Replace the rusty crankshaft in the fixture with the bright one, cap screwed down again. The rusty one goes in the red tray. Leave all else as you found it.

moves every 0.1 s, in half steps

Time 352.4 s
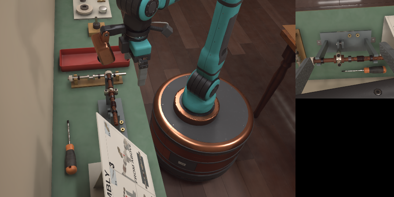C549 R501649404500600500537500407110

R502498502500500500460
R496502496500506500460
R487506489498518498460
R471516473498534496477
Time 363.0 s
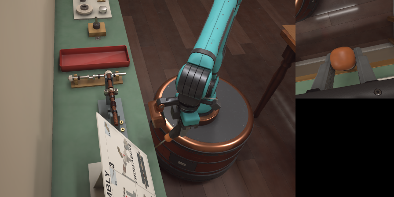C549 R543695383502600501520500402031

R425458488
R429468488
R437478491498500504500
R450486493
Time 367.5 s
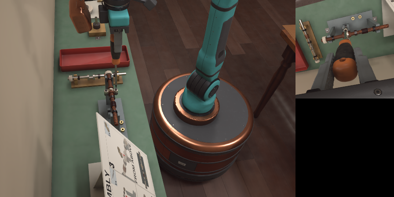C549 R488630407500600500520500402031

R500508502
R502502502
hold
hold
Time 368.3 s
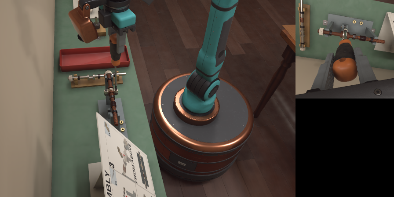C549 R488631407499600500565501424031

R498500504500362500500
R496500504500362498500
R496500502500362498500
R496500502500362498500
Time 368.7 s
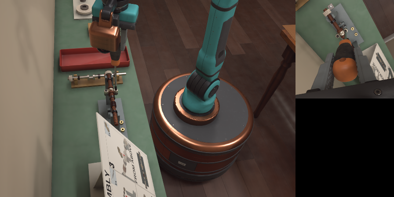C549 R487631407499600500600501494031

R498500500500362498500
R498500500500362498500
R500500500500382498500
R500498500500416498500
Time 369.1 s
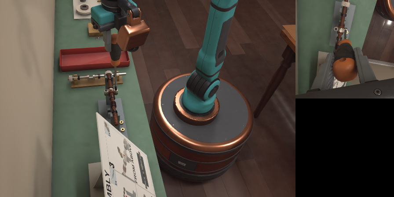C549 R487631407499600500577501564031

R502496502500454498500
R502490502
R504488502502518500500
R504488504500566500500
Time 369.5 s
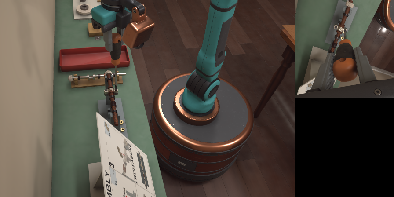C549 R487630407500600500572500570031

R504494504500608500500
R504496506498630500500
R506496506500636500500
R506496504500636500500
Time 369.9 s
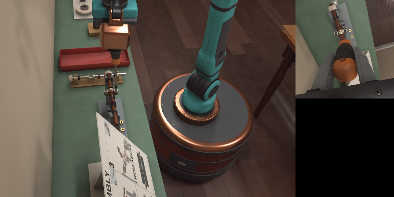C549 R487629407500600500600500502031

R506496502500636500500
R506498502500636502500
R506498502500638502500
R506498500500638502500
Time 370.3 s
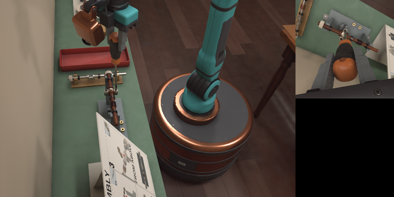C549 R488629407500600500571500429031

R504496500498638500500
R504496498500638500500
R504496498500638500500
R504498498500638500500
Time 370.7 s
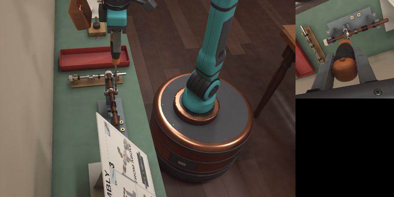C549 R488629406500600500497500400031

R502498498500638500500
R500498500500628500500
R500498500500596500500
R500502500500560500500
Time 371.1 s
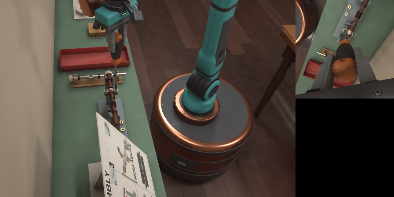C549 R488630406500600500434500425031

R502504502500528500500
R502506502
R502504502
R500502502
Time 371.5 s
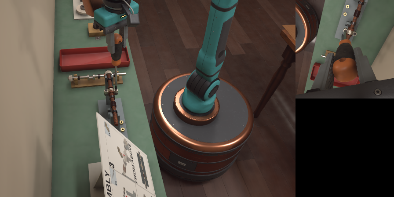C549 R488631406500600500428500431031

hold
R500500502500500500500
hold
R502500502500490500500
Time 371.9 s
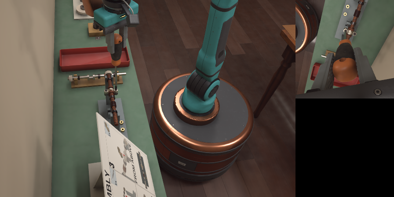C549 R488631406500600500428500431031

R502500504500450500500
R502500506500406500500
R502500506500374500500
R500500506500364500500
